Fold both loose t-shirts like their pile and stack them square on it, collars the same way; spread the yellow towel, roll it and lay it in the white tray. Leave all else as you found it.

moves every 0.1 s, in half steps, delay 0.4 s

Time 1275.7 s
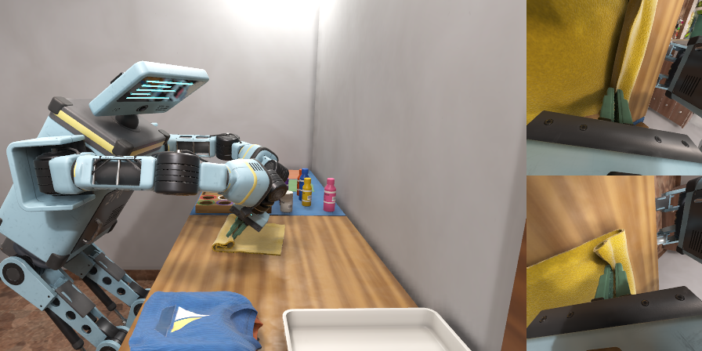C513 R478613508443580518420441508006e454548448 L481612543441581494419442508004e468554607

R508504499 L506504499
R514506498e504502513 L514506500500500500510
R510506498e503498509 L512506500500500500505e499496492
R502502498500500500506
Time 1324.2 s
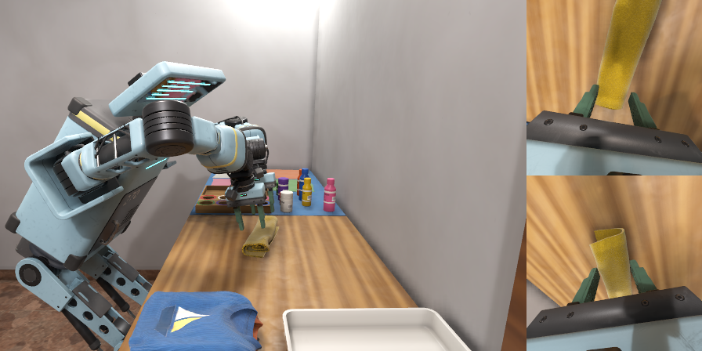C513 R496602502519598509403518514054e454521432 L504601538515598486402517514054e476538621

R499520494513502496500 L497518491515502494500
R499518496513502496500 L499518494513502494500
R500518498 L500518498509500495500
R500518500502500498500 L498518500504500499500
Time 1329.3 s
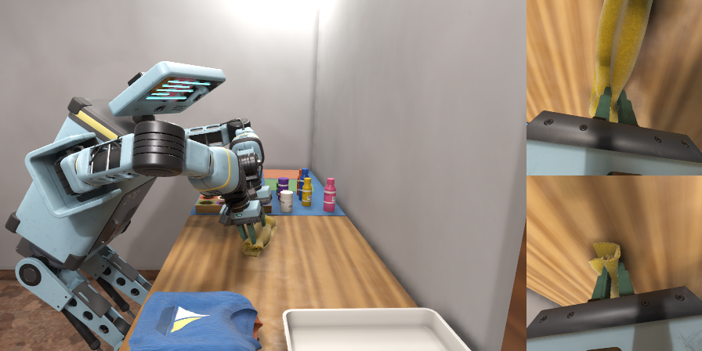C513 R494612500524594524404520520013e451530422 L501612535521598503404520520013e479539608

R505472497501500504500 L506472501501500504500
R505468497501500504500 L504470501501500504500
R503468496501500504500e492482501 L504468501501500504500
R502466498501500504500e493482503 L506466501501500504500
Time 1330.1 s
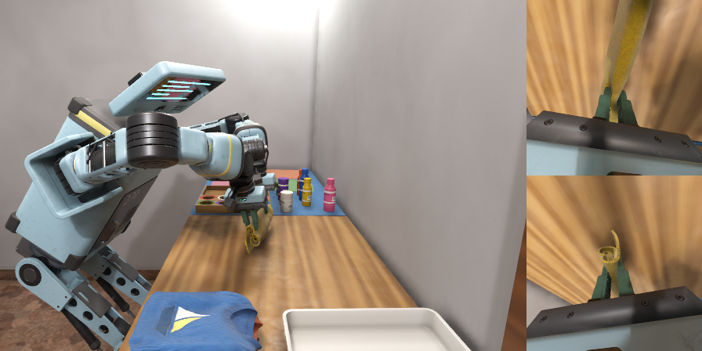C513 R496601499519595525403514520012e449526421 L503600535516599504403515520013e478534608

R500492498500500502500
hold
hold
hold
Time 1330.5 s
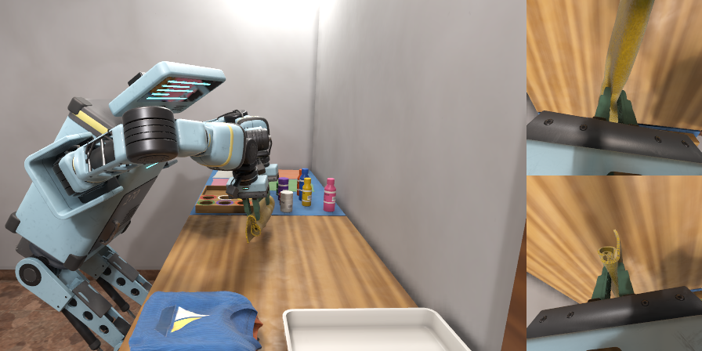C513 R497593499516595525403511520012e448523421 L504592535512599504403511520013e478531607

hold
hold
hold
hold
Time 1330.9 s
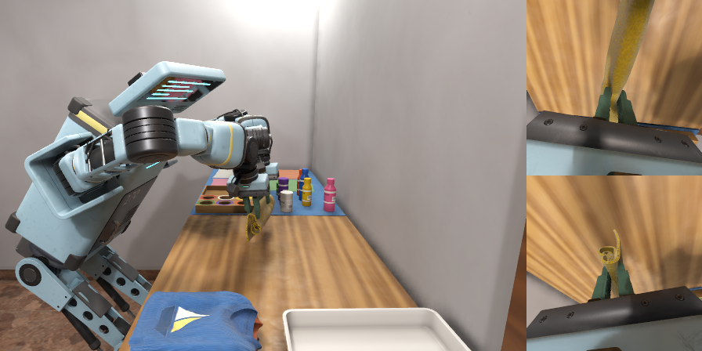C513 R497592499516596525403511520012e448523421 L504591535512599504403511520013e478531607

hold
hold
hold
hold
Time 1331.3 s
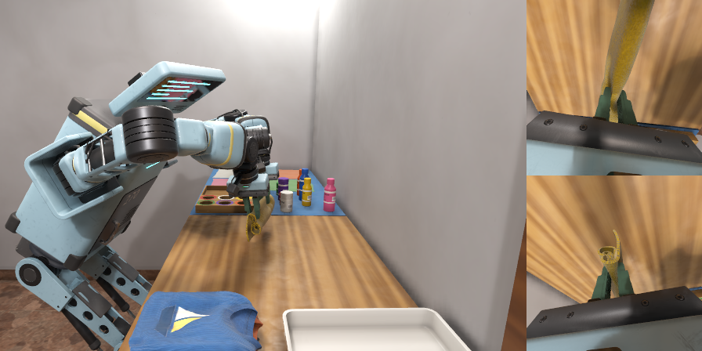C513 R497592499516596525403511520012e448523421 L504591535512599504403511520013e478531607

hold
hold
hold
hold
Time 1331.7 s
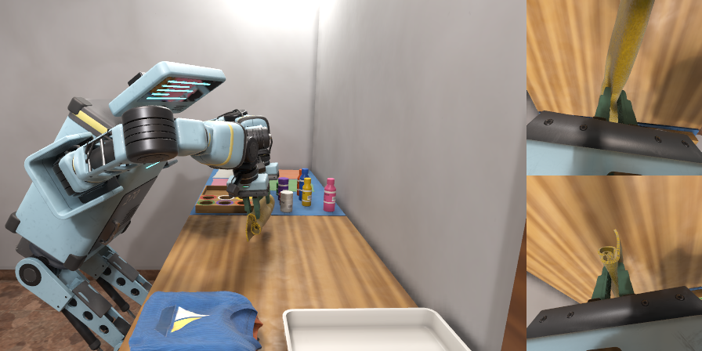C513 R497592499516596525403511520012e448523421 L504591535512599504403511520013e478531607

hold
hold
hold
R503486507502506500500 L511486510502506498500
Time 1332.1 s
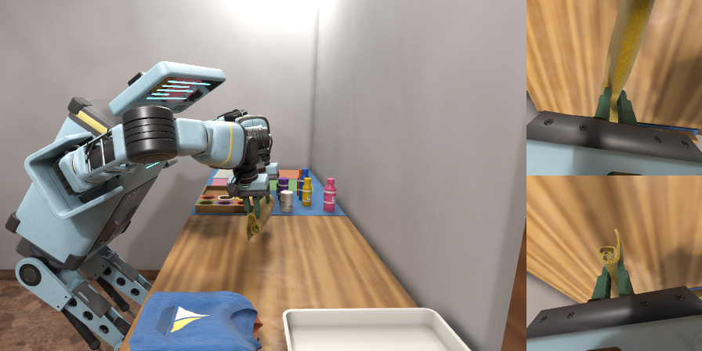C513 R497592499516596525403511520012e448523421 L504591535512599504403511520013e478531607

R506470515502512502500 L522470517503512496500
R509462522502514502500 L527462522503512496500
R509464522502514502500 L527466522501512496500
R511468522502514502500 L529468521501514494500e492482515
R511470522504514503500 L529470523503516494500
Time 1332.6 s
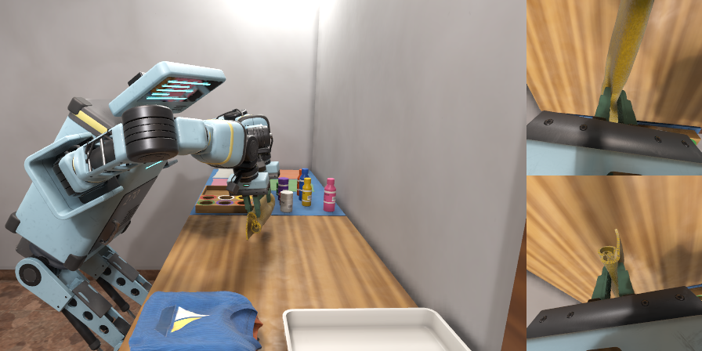C513 R498590500516595526403510523012e448523421 L506589535513599504403512523013e478530608

R511472524504514501500e512502516 L529472523503514494500
R511474524502516500500e512502516 L531474523503514494500
R512476524502516502500 L533476523501516494500
R512476526502516502500 L531478523501516494500
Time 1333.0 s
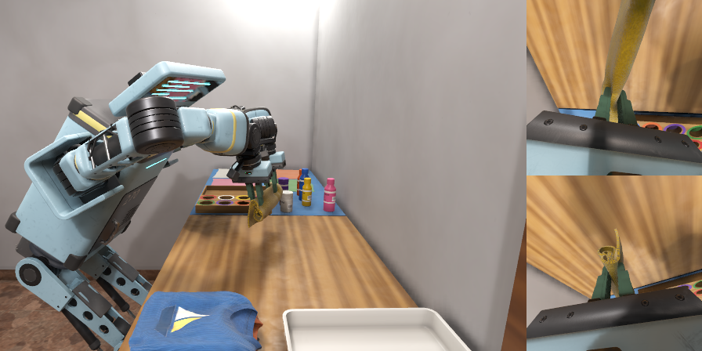C513 R500583505517595525406508532012e449519426 L511582539517599503406515532013e476527611

R512480526502516500500 L531480523501514494500
R512482526502516500500 L533480523501514494500
R514482526504516501500 L533482523501516494500
R514482528504516501500 L533484525501516494500
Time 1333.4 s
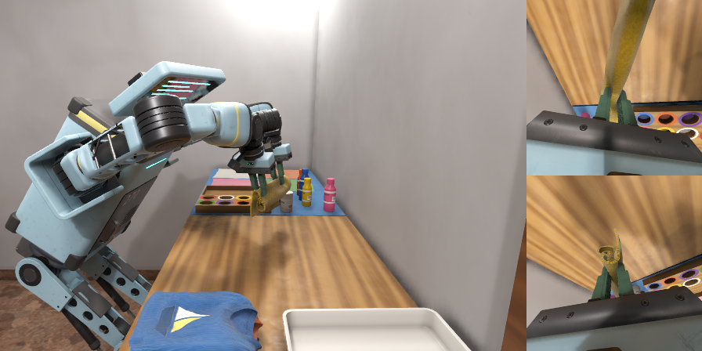C513 R502577511519595526410507542012e451518430 L517577544520598501411518541013e475526613

R514484530502516500500 L533486525501516494500
R516486531502516500500 L535486526501516494500
R516488531502516500500 L535488526501516494500
R514490528502516500500 L533492523501514494500
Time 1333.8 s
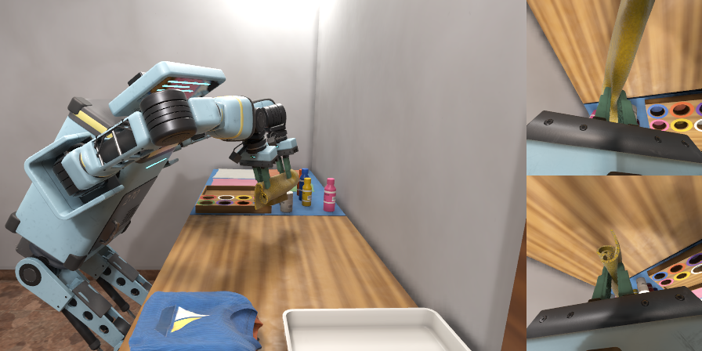C513 R505573517521594526415505552012e453516436 L524572548524597499416521550013e474525616

R507494517 L522496515
R503498507 L511500508502504498500
hold
R498500498
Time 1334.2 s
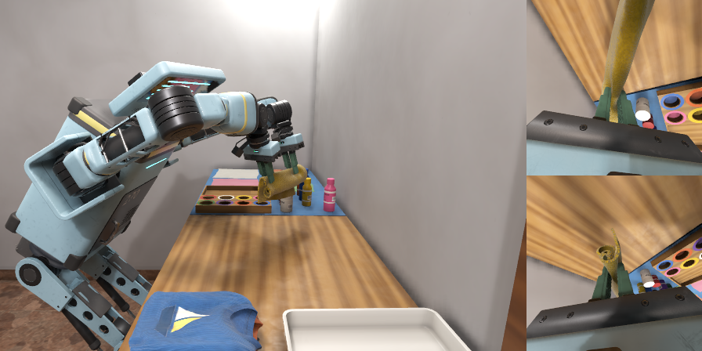C513 R509570524524594525421504561012e455514443 L530569552526596496423524559013e474526619

hold
hold
hold
hold
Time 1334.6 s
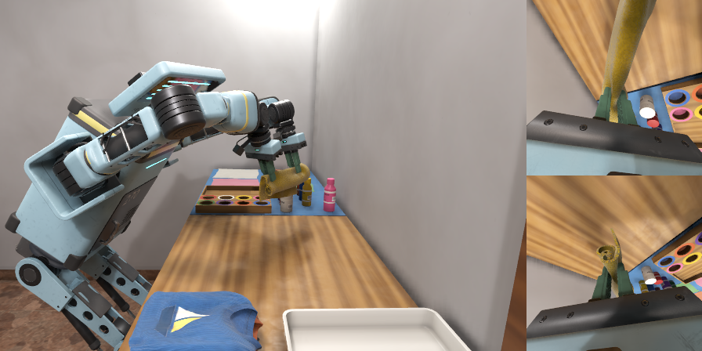C513 R509570525525594525422504563012e456513445 L532569553527596496425524561013e474527619

B500499500
B501497498
B502493496
B503489495
B504486493
B505483491
B506480490
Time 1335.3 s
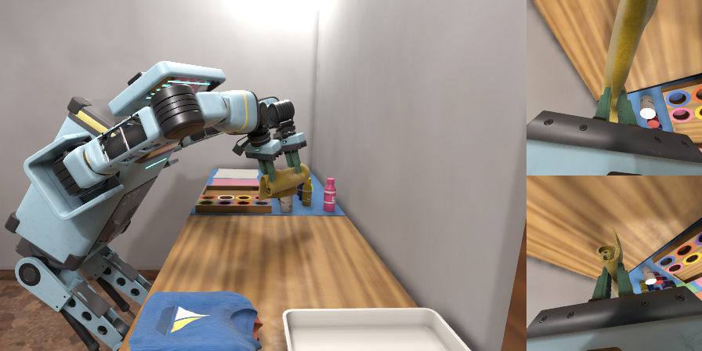C513 R509570524525594524423504563012e456513445 L532569552527596495425524561013e474527619

B506477489
B507475487
L502500502 B508472486
B509470485
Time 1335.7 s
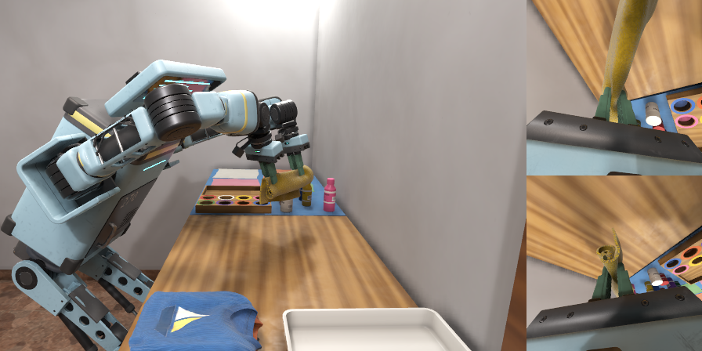C513 R511570514525594524424504565012e455513437 L534569542527596495426524563013e477527611

B509468484
B509466482
B510464481
B510462481
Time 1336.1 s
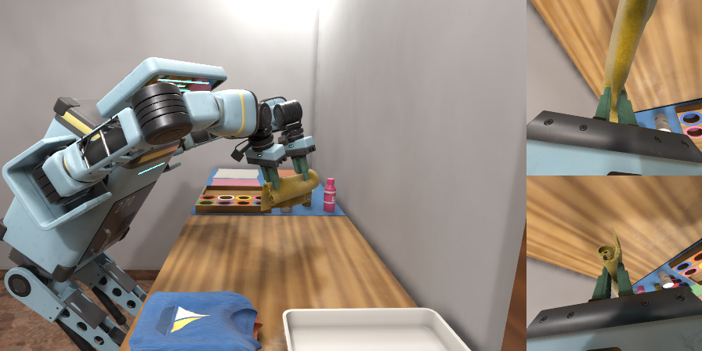C513 R512570497526594523427504568012e454513423 L536569524527596494429524566013e482527596

B511461481
B511461480
B511461480
B511461480
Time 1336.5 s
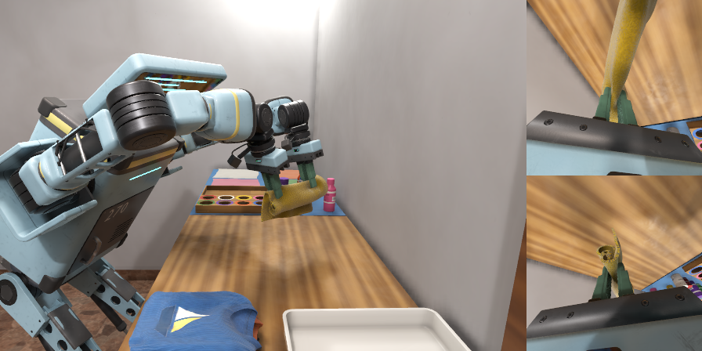C513 R512570474527594521430504572012e450513404 L538569499526596492432524570013e487527575

B511461481
B510461480
B510462481
B510463481
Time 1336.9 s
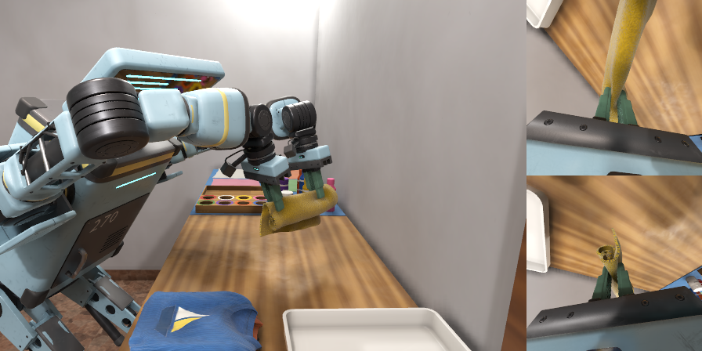C513 R511570448529594520435504576012e445513382 L539569472526596491437524574013e492527550

B510464482
B510467483
B509469484
B508471485
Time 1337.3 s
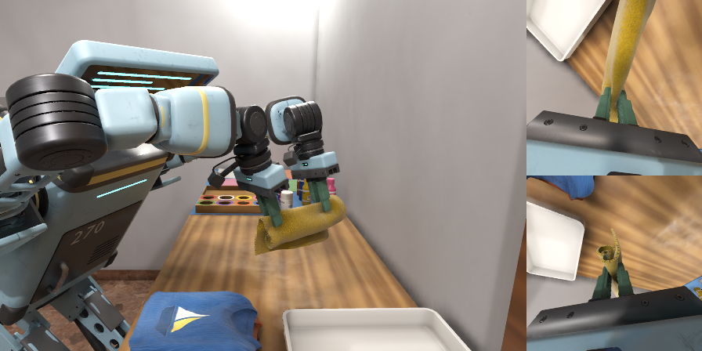C513 R509570423530594518439504579012e439513361 L537569445525596489441524577013e496527526

B507473487
B507475488
B506478489
B506481490
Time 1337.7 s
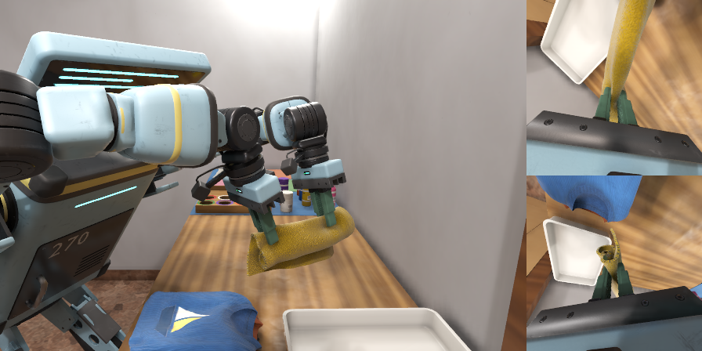C513 R506570402531594517444504582012e433513342 L536569422525596488445524580013e498527504

B505485492
B503488494
B502491495
B502494497
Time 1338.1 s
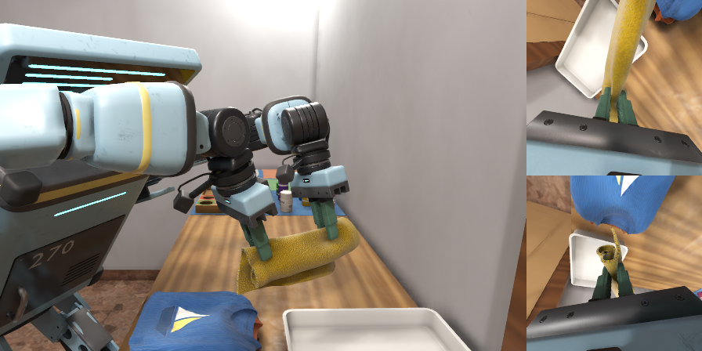C513 R503570386531594516446504584012e427513329 L533569406524596487448524582013e499527489

hold
hold
hold
hold
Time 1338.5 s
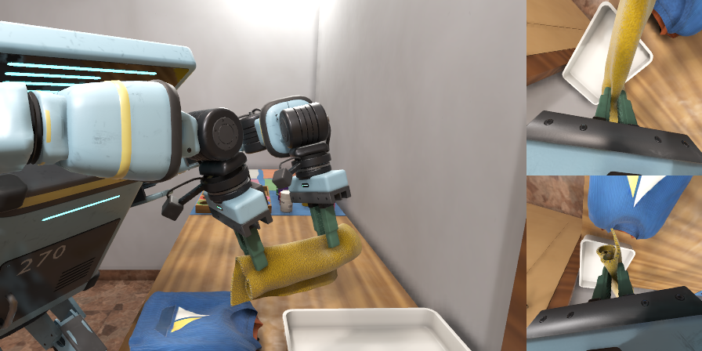C513 R501570379532594515448504585012e424513322 L532569398524596487450524583013e499527480

hold
hold
hold
hold
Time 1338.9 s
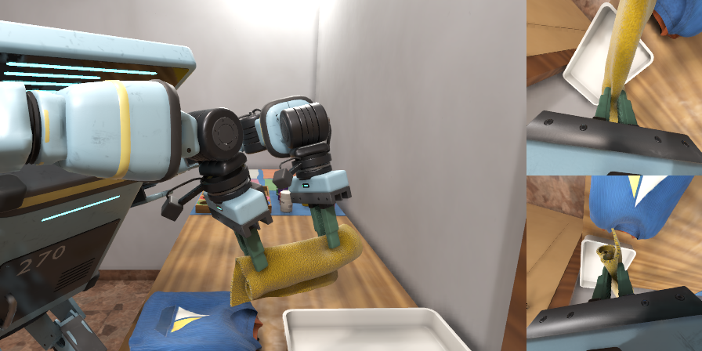C513 R501570379531594515448504585012e424513321 L532569398524596487450524583013e499527479

R500500500500500500500 L500500500500500500500
hold
hold
hold
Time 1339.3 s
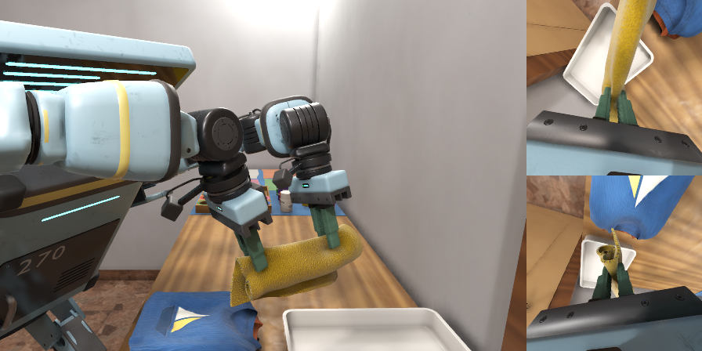C513 R501570379531594515448504585012e424513321 L532569398524596487450524583013e499527479

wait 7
R513502496500508500500 L520502491498508498500
R525502494500516498500 L538504479499514496500
R531504493500518498500 L546506475499518494500
R531506493500518498500 L546506475497518493500
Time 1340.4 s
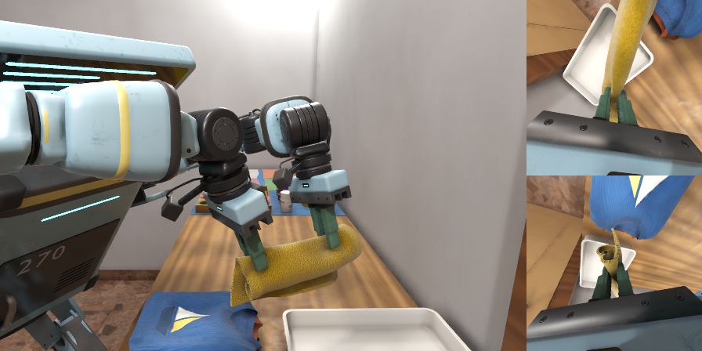C513 R501570379531594515448504585012e424513321 L532569397524596487449524583013e499527479

R531508493498520498500 L544508474497518493500
R531510493499520496500 L542510476497518493500
R529510494501518496500 L542512478497518493500
R529512494500518498500 L540512478497516493500
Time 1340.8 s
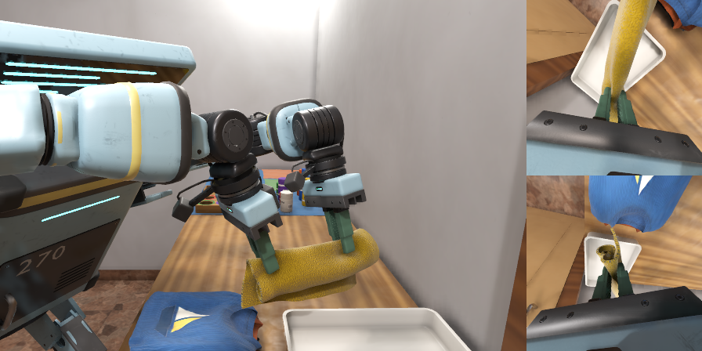C513 R506571378534593512456504590012e426514324 L539570393524596483458526587013e499529476

R529514494498518498500 L540514478497516495500e496508471
R529516494498516498500 L540516478497516495500e497512467
R529518494498516498500 L538518477497514495500
R529522494498516498500 L538524479497514495500
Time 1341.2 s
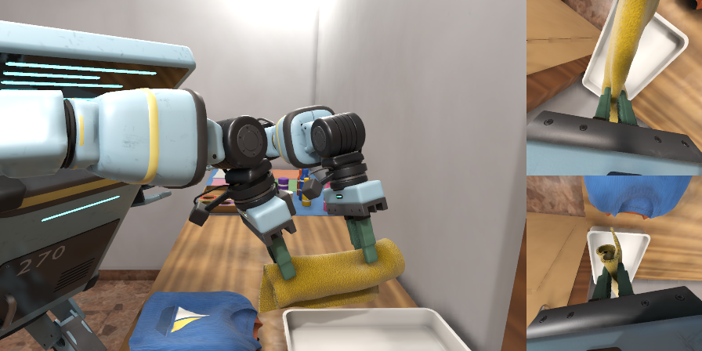C513 R513572377537593508468505594012e429515327 L547572388525594478469530591013e500532470

R527530496498516498500 L536530479497514495500
R527532496498516498500 L536532479497514495500
R527532496498514498500 L533534481499514496500
R525534496498514498500 L531534481499514496500
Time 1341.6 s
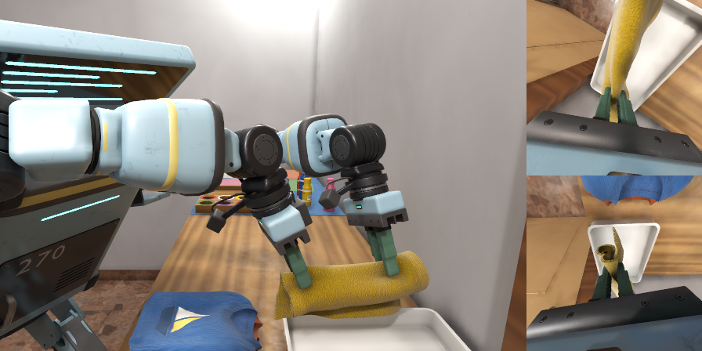C513 R519576376539592503478506597012e433516332 L555575383524593473479532592013e499535463

R521534495498514498500 L527532484499512494500
R519530497498512498500 L524530486499510496500
R516526498498510498500 L520524489499508496500
R508516499 L509518493499506496500
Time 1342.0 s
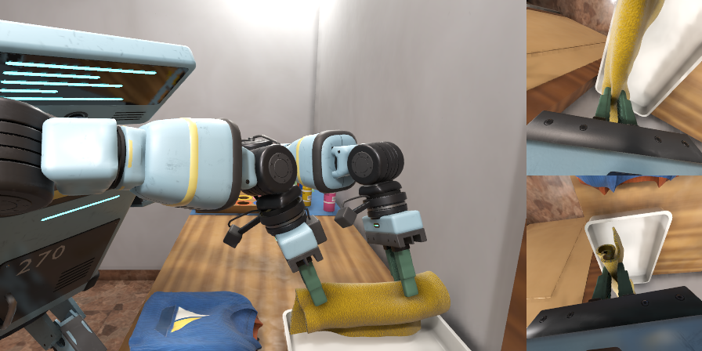C513 R525583375540592498488508599011e437520336 L561582379522592469489534593013e497541453

R502504500500504500500 Le492504487
Le492500489
Le490500484
Le490500484
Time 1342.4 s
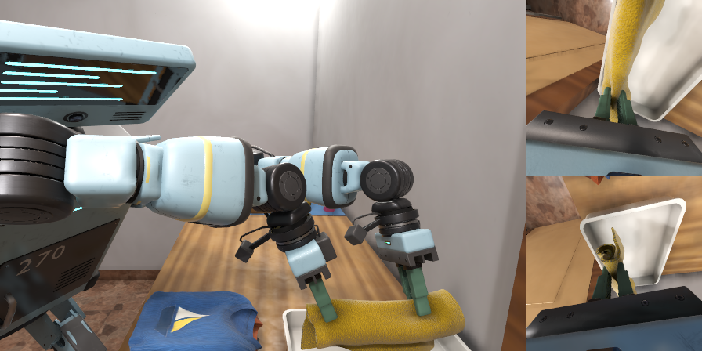C513 R529589374541591494495509600011e440524340 L565588376522592466495536593013e491545440

Le490500484
Le490500484
Le490500484
Le490500484
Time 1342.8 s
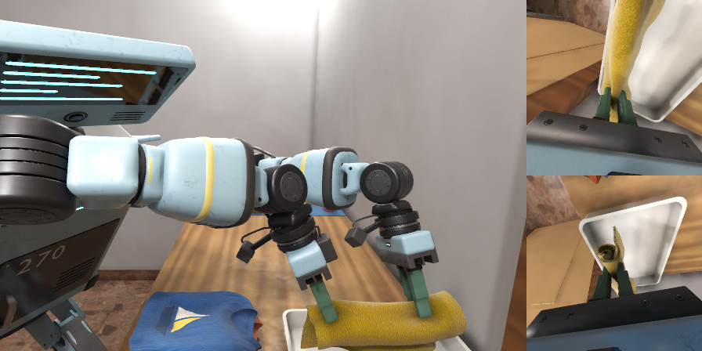C513 R529589374541591494496509600011e441524341 L566588376522591466496536593013e492545440

Le490500484
Le490500484
Le490500484
Le490500484
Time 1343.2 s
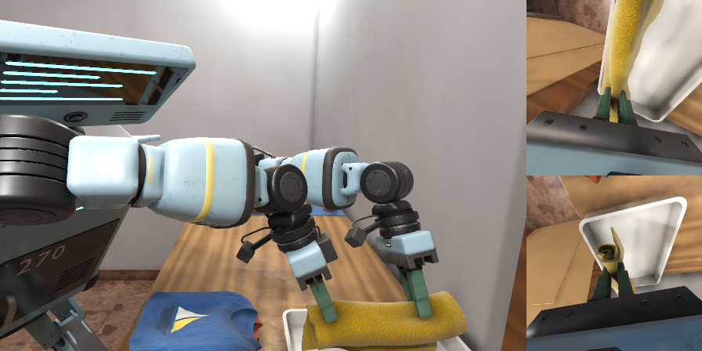C513 R529589374541591494496509600011e441524340 L566588376522591466496536593013e492545440

Le490500484
L502500500e490502486
R502514498 L504512499e491506480
R504530499 L506530499e500514500
R504538499498502500500 L508538499498500498500e515520521
R504538501 L508538501
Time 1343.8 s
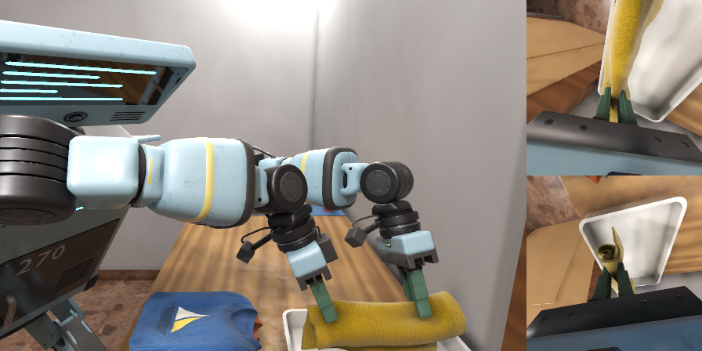C513 R529589374541591494496509600011e441524340 L566588376522591466496536593013e492545440

R502536502498500500500e507512507 L504534501498500498500
R502532500498500500500e506506511 L504530499
R502528502498502500500e507510509 L504528503498502498500
R499524508498502500500 L501524506
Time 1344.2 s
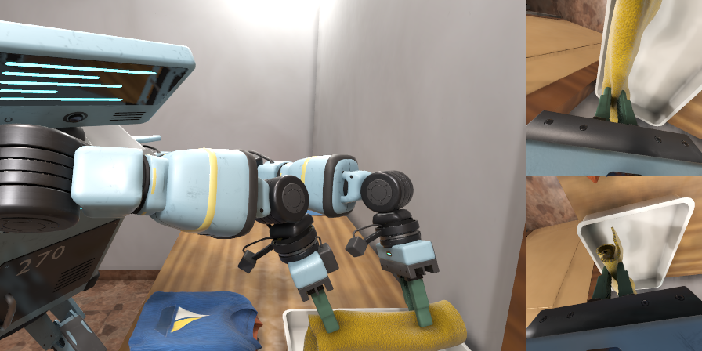C513 R530594374541591493496509600011e442527341 L567593376523591466496536593013e492548440

R498522514496502499500 L502522514
R497522520 L499520520
R499520522496500501500 L499520522
R499520522496502501500 L500520524
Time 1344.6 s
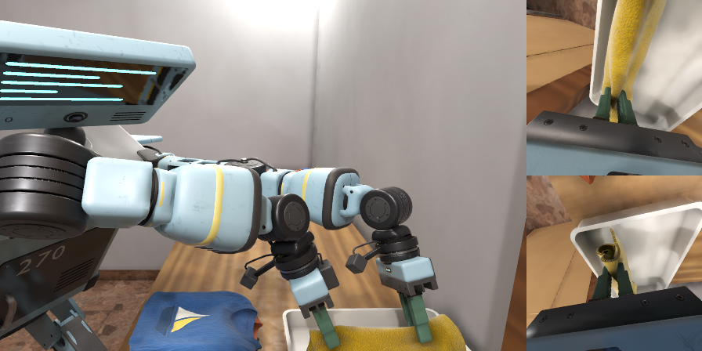C513 R531601374541591492496510599011e443530343 L567600376523591465496537593013e493551443

R498520524496502501500 L500520524502502500500
R499518522493502503500 L498518524504502503500
R497516522 L499516520
R497516522 L499514520504500501500
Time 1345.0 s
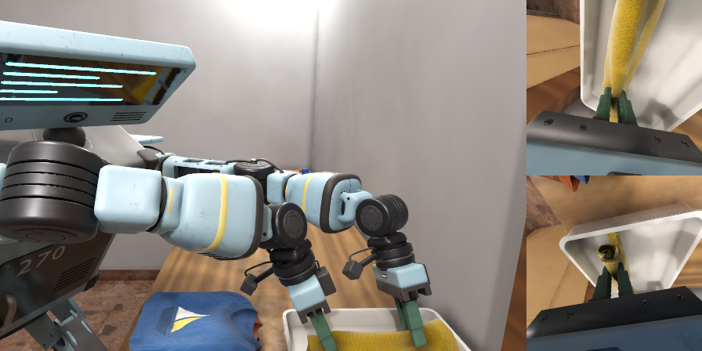C513 R531605378541591490496512599011e445532346 L567604380523591465496537593013e498553452

R499514518498500502500 L499512518
R500512516495500503500 L499512518506502499500
R498508512 L500510514
R499504506
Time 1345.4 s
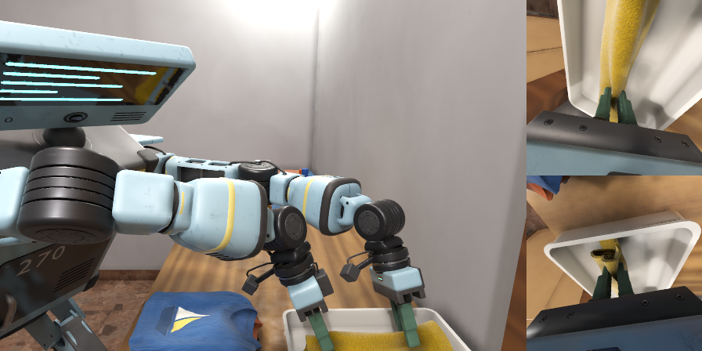C513 R530609383539591487496516599011e447534351 L567608384522591466496536593013e500555457

hold
hold
R500502502500502500506 L500502500502500500505
hold
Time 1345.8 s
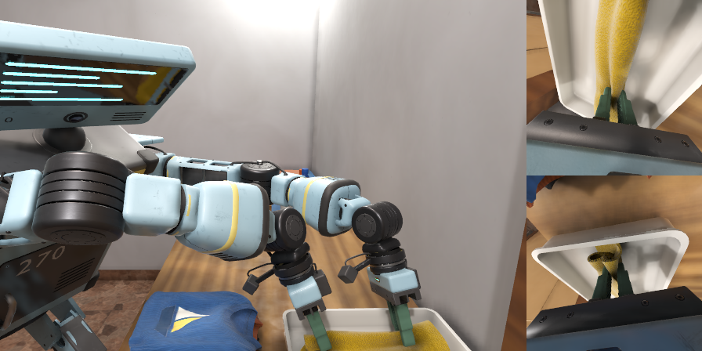C513 R530611386538591485496518598012e448536355 L567610388522592468496533594013e501555460

R500502500500500500510 L500502500500502500510
R500502500502500500505 L500502500500502498504
L500502498
R500500498500500500500 L500500498500500500500
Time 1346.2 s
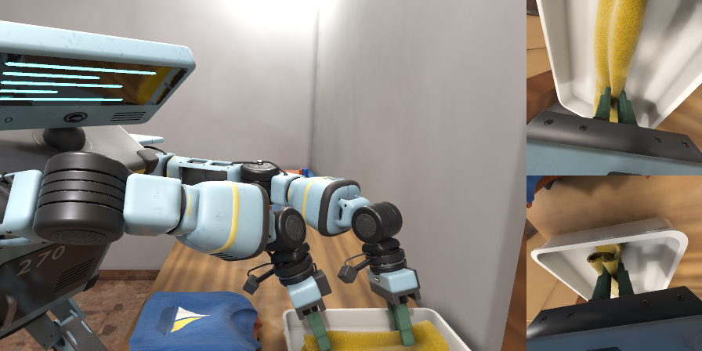C513 R530612387538591485496518598012e448536355 L567611388522592469496533594013e501556460

R500500500500500500497
hold
R500502500500500500509 L500502500500500500508
hold
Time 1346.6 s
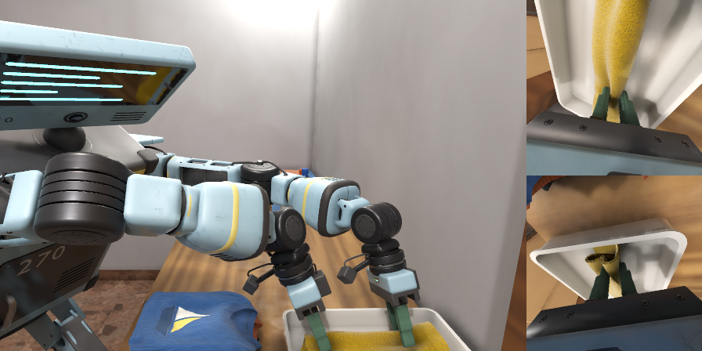C513 R530612387538591485497517598018e448536355 L567611388522592469497533594018e501556461

hold
R500500500
hold
hold
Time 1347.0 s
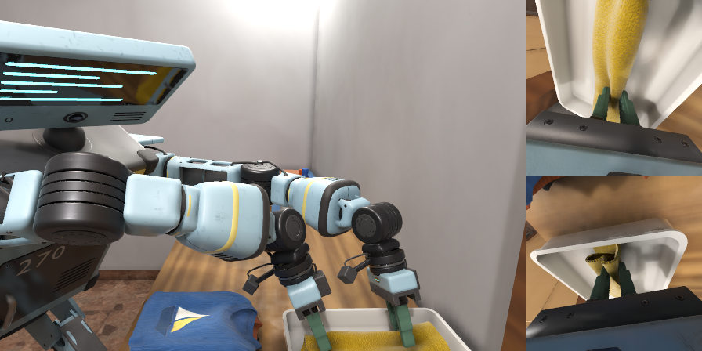C513 R530612387538591485497517598019e448536355 L567611388522592469497533594024e501556460

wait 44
R500500500500500500506 L500500500500500500506
hold
R500500498
L502498498
hold
R500500500
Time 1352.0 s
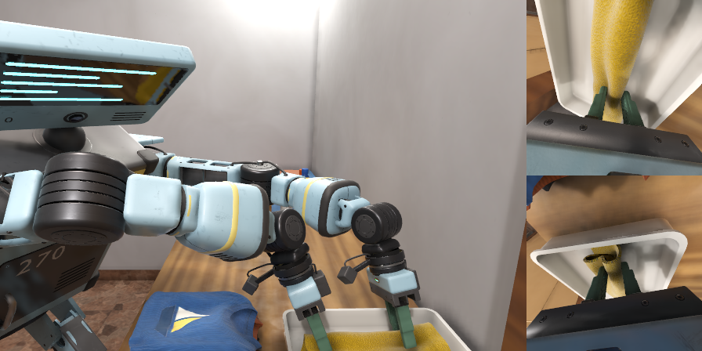C513 R530612387538591485497517598025e448536355 L567611388522592469497533594032e501556461

hold
hold
hold
hold
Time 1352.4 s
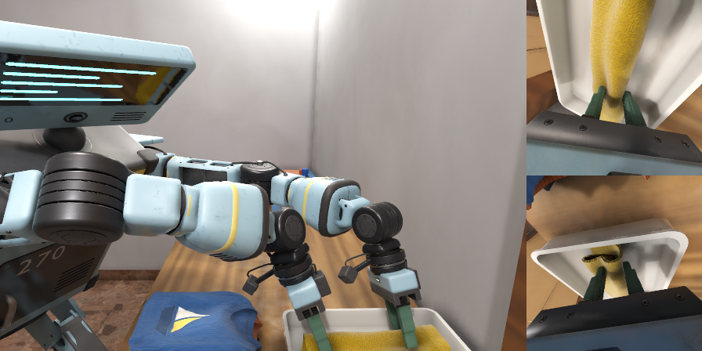C513 R530612386538591485497517598031e448536355 L567611388522592469497533594032e500556460

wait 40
R500500500500500500506 L500502500500500500506
L500500500
R500498498500500500506 L500498498500500500511
R500496498 L500494498
R500494498500500500503 L498494498500500500503
R500490498 L500490500
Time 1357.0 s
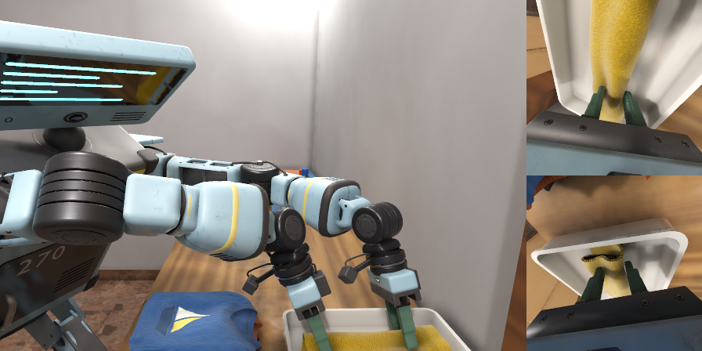C513 R530612386538591485497517598037e448536355 L567611388522592469497533594038e500556460

R500484500502500500504 L500486500500500500504
R500478500 L500478500
R500472500502500498503 L500472500500500500503
R500466500 L500466502
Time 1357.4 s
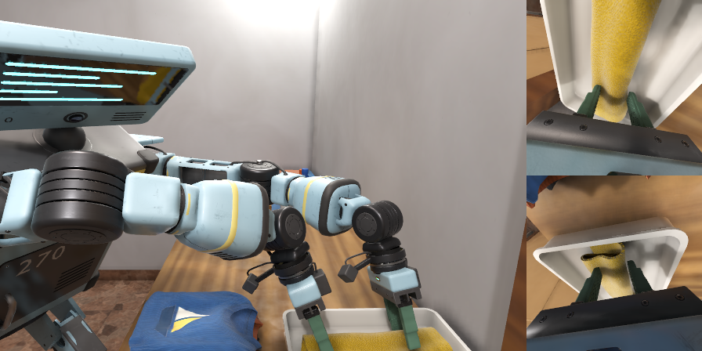C513 R530611386538591485497517598047e448535354 L567610387522592469497533594047e500555460

R498464502500500498503 L500464502500500500503
R497462504502500498500 L498462502
R497460504504500499504 L498460502500500500504
R495456503504500499500 L495454503
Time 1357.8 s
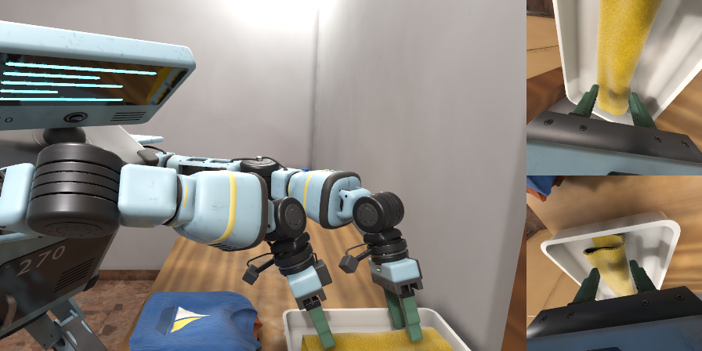C513 R530605386539591487497516599054e447533353 L567605388522592469496533594054e500553460

R491452505504498499503 L491452507500500500503
R487448508504498499500 L489448508
R487444508504500499500 L487446508e502466514
R491460507 L491460505
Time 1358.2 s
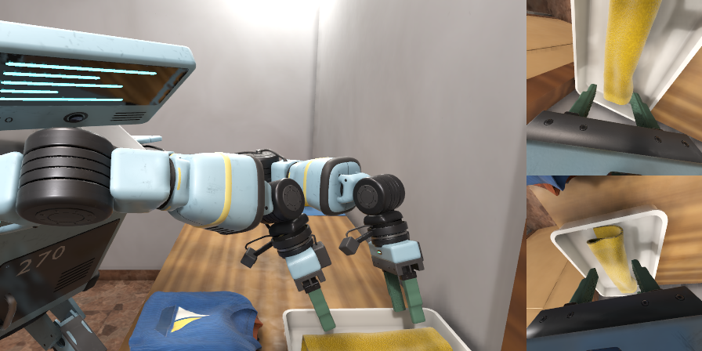C513 R530597387540591488497514599061e445528352 L566596388522592469497533594061e501549461

R495484503502500500500 L495484503
hold
hold
R488476498502498502505 L492480501502496500505
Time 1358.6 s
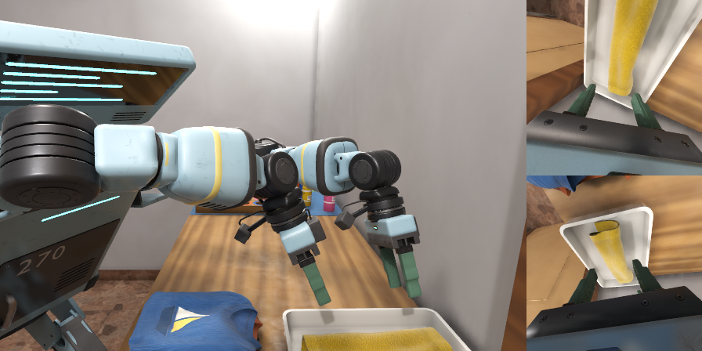C513 R527585388541591491497511599064e442522349 L564585389522592469497533594064e501543464

R476452496501496504511 L483462504504492501510
R470442495501496504500 L478452509504490501500
R468450495501496504505 L476456512504490501506
R464452495503496505500 L473460516504492501500
